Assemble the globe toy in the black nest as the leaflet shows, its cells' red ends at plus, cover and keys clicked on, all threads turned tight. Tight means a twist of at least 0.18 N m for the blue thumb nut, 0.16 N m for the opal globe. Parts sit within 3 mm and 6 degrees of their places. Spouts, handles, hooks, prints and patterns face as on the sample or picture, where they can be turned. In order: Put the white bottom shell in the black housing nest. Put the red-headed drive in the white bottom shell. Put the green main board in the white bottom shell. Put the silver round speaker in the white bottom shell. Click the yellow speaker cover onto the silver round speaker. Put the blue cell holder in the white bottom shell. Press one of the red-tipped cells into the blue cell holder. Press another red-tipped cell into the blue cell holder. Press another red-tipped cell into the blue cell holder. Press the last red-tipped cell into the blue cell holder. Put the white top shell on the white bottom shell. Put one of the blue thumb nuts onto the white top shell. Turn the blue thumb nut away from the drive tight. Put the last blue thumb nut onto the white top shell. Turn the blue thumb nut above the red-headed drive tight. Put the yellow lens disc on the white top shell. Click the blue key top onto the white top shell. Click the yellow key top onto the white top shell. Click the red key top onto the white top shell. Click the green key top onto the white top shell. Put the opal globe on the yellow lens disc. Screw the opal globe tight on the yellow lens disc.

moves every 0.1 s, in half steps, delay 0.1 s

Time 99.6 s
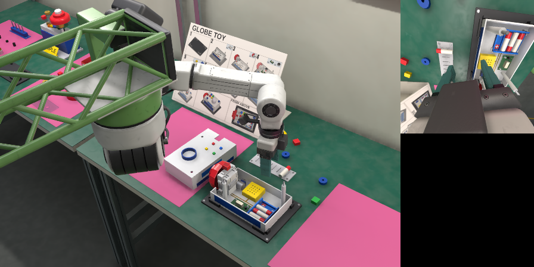C540 R535744505499600500445499416062e457669519

R547558536502522498500
R530554519
R513534506502502500500
hold
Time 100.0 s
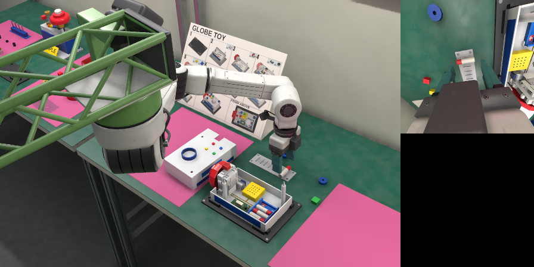C540 R544755512500600500434500425062e465675517

hold
hold
R500500500
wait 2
R500506500
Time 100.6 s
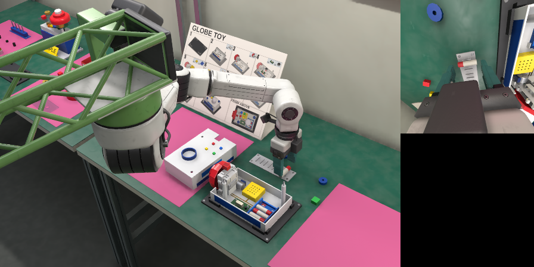C540 R544756512500600500434500425062e465675517

R500512500
R500520500
R500522500
R500516498
